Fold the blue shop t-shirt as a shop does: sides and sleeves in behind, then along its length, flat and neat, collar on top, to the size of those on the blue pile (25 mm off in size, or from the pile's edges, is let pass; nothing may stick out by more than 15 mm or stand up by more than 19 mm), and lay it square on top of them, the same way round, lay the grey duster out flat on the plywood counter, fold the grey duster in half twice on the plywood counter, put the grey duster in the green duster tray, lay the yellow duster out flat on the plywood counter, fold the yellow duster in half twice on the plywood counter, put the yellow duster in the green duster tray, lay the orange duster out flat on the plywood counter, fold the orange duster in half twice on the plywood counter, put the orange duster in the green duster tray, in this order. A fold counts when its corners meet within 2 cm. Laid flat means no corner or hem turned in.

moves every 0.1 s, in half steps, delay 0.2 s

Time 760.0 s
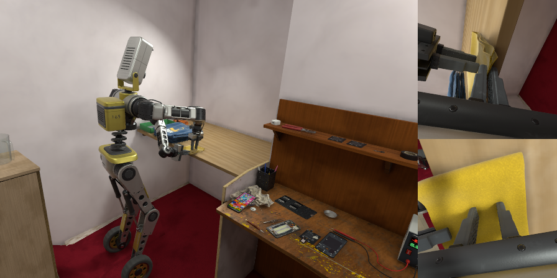C519 R481667675490599510569500572030e489584603 L473667658567525570483597482005e413612675

hold
L500504500499500502490
hold
hold
hold
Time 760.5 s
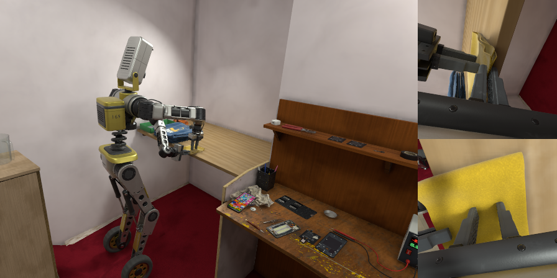C519 R481667675490599510569500572030e488584603 L473666658567525570483597482004e412613675

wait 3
R503490499
R505476498e504478495
R507466498
R509462493
R515456482501502503500
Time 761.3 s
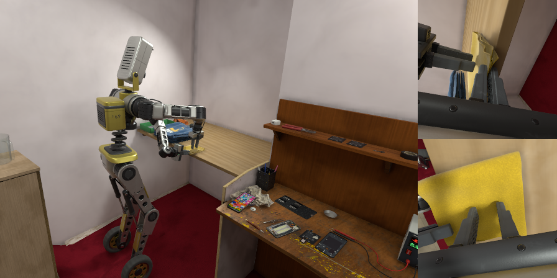C519 R482663675490599510569500572030e489582603 L473666658567525570483597482004e412613675

R523450466503506503500
R533444448505506504500
R540440436504506506500
R541446427502506505500e517472415
R539454425502506505500e511474415
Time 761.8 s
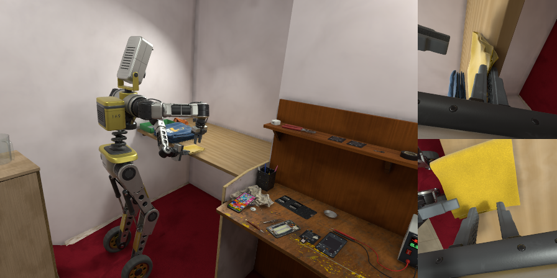C519 R488650666488598513572499569030e493575592 L473666658567525570483597482004e412613675

R531464424502506505500e505482413
R527472425503506503500e500488415
R519478422501506503500e495492418
R517480417501508503500e489494411
R512482411501508503500
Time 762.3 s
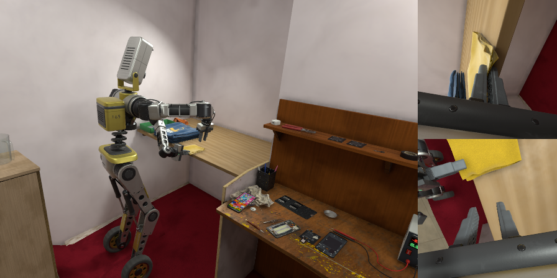C519 R496638643486597518576500564030e495569563 L473667658567525570483597482004e413613675

R507486407501506503500
R504490404503506503500
R500494409501506503500
R499498442
hold
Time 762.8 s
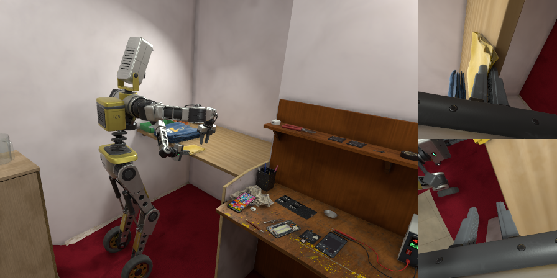C519 R498635620485597521580500560030e489570542 L473666658567525570483597482004e413613675

R500500500500500500500
hold
hold
hold
hold
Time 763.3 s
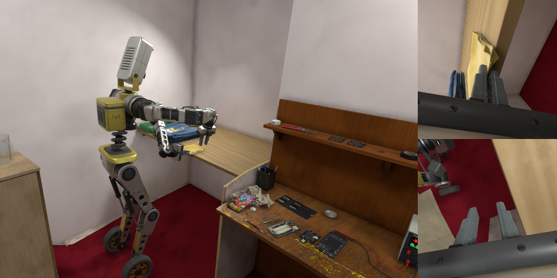C519 R498635615485597521581500559030e486571535 L473666658567525570483597482004e413613675

R504500501
hold
R501502503
hold
hold
hold
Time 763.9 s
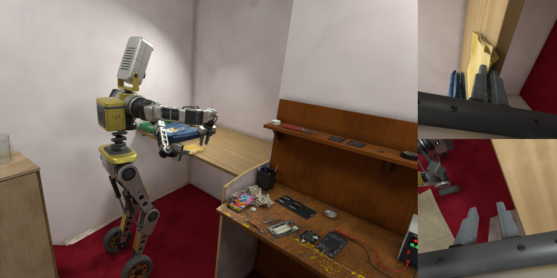C519 R498635615485597521581500559030e486571535 L473666658567525570483597482004e413613675

L497496497494500506500
L495486496488500511500e496494522
L498478499484500516500e492492533
L503474503481500517500e496484537
L505472504481500519500
L506470506478500520500
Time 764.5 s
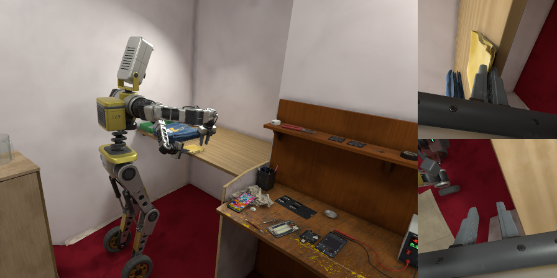C519 R498635615485597521581500559030e486571535 L473664658565535567476594475004e412612680

L507470509477500522500
L509468512477500522500e501464534
L512468513476500521500e501460532
L514468515475498523500
L515468518477500524500
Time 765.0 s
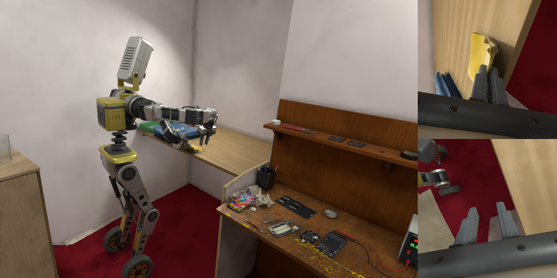C519 R498635616485597521581500559030e486571535 L475656660556559558458580457004e412604690

L514466520477500522500
L515466522476500521500
L515468522476500521500
L517468523477500522500
L515468524477500524500
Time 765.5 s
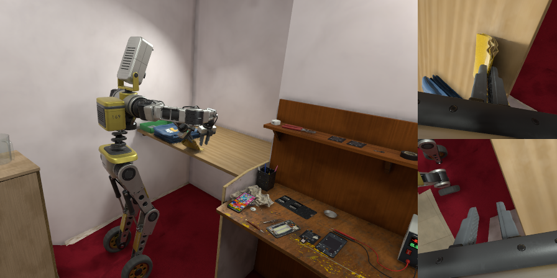C519 R498635615485597521581500559030e486571535 L479646665541581542444559442004e410596697

L513466524475500523500
L510464525476500521500
L506462525481500519500
L503460527484500516500
L498458529486500514500
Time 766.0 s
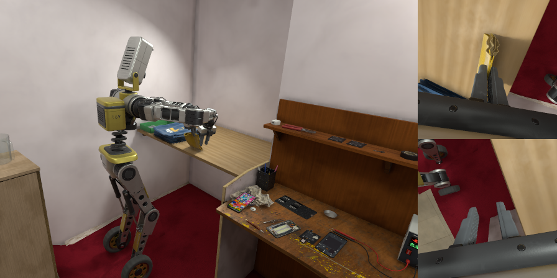C519 R498635615485597521581500559030e486571535 L482637671522595522434531432004e411591699

L493456531487498512500
L485454531486498514500
L481454529486500514500
L477456528490500509500
L473458529494500504500e479474529
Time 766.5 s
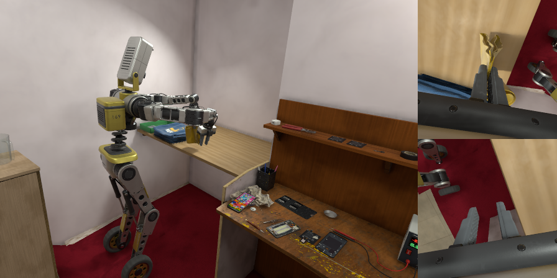C519 R498635615485597521581500559030e486571535 L481625679508599509431512428004e411584701

L466458530e473472535
R500498500e500498500 L463458533e470466536
Re500498500 L461460537497500503500e465456534
L462464535e467454533
L475476523e476470521
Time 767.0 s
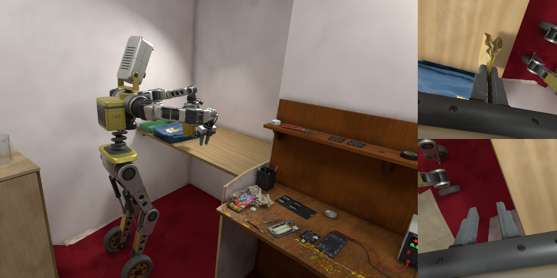C519 R498635616485597521581500559030e486571536 L473614687504600504431506428004e405577709

L491492507499500502500
hold
hold
hold
hold
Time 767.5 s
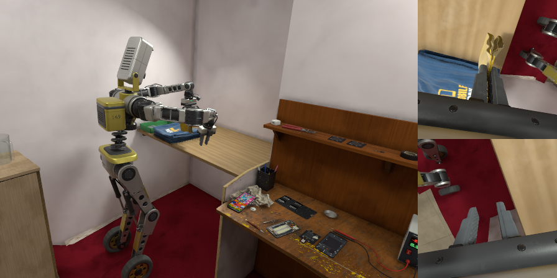C519 R498635615485597521581500559030e486571535 L468609692502600503431504428004e400571714

hold
hold
hold
hold
hold
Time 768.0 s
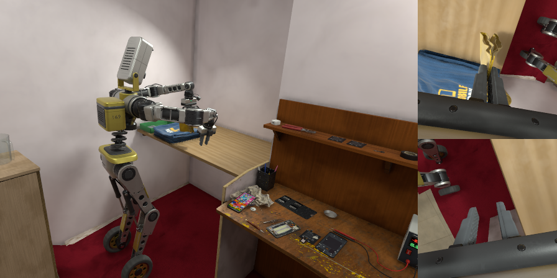C519 R498635615485597521581500559030e486571535 L468609692503600503431504428004e400571713

B501500500
B508500500
B522500500
B537500500
B546500500
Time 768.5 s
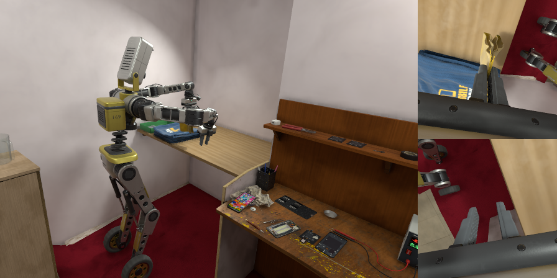C519 R499634616485597521581500559030e487571536 L469608693503600503431504428004e401571714

B547500501
B539500501
B524500500
hold
hold
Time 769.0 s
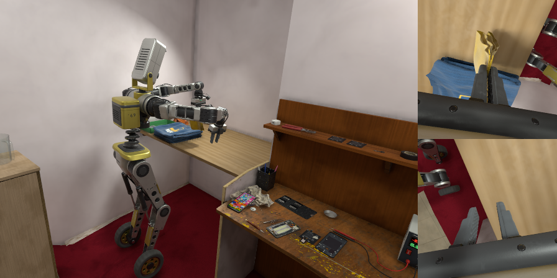C519 R516635631485597521581500559030e504571550 L486609708502600502431503428004e418571728

hold
hold
hold
hold
hold
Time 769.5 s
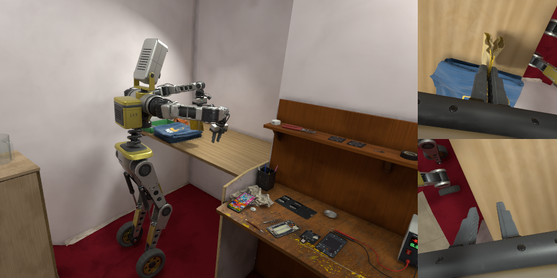C519 R517635631485597521581500559030e506571551 L487609708503600503431504428004e419571729

hold
L486496527
L471492551
L461492563
L460492564
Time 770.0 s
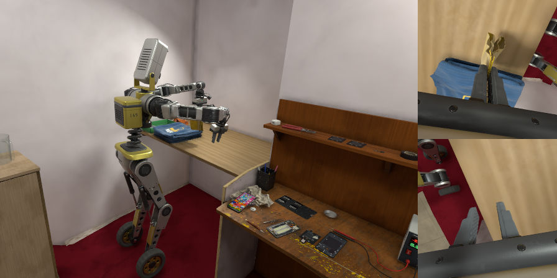C519 R518635631485597521581500559030e506571552 L487608710502600503431504428004e418571731

L460492566
L457494568e452486528
L454496569e444476527
L454496571
L452498574
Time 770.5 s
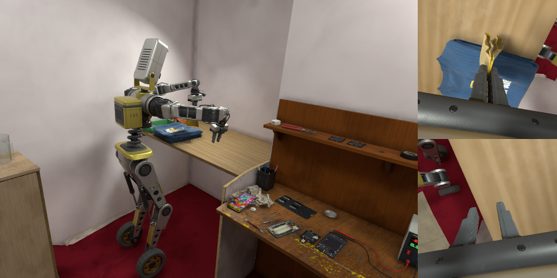C519 R517635632485597521581500559030e506571552 L476606728503600503431504428004e406570739

L449500577
L444500580
L442500581
L441500583
L438500584e454496509
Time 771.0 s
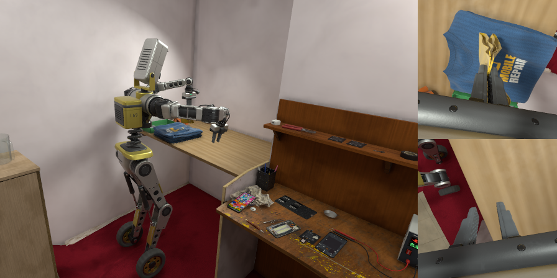C519 R517635632485597521581500559030e506571552 L462606749503600502431504428004e391569745

L441500583e456494505
L444500580
L445502578
L443504577
L443506577
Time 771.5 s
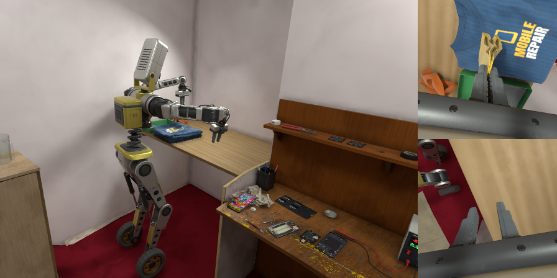C519 R517635632485597521581500559030e506571551 L447606772503600502431504428004e379569748

L445508578
L447510577
L452512570
L458512559
L465514551
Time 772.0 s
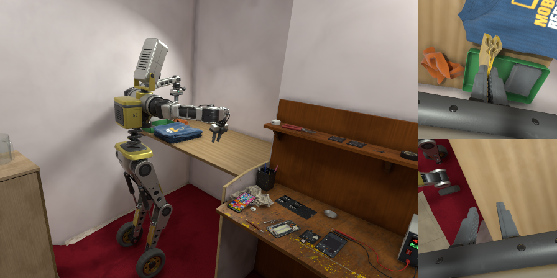C519 R517635632485597521581500559030e506571551 L432608793503600502431503428004e376570748

L472514543
L477516536
L480518531
L484520528
L488522521
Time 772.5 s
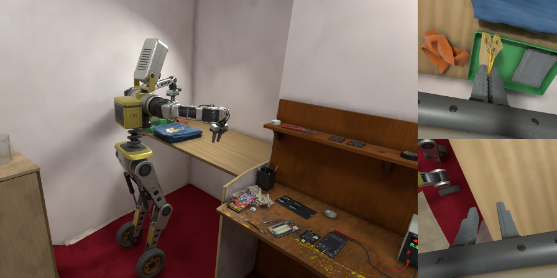C519 R517635632485597521581500559030e506571552 L423612807503600502431504428004e381570747

L493524514
L495516507
hold
hold
hold
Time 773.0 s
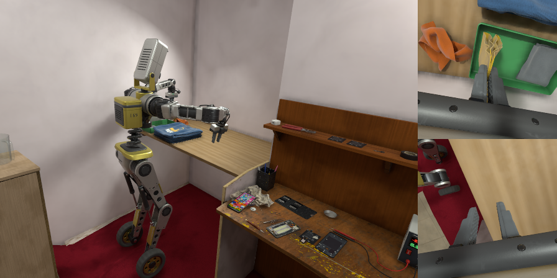C519 R517635632485597521581500559030e506571552 L420617812502600503431504428004e387571746

hold
hold
hold
hold
hold
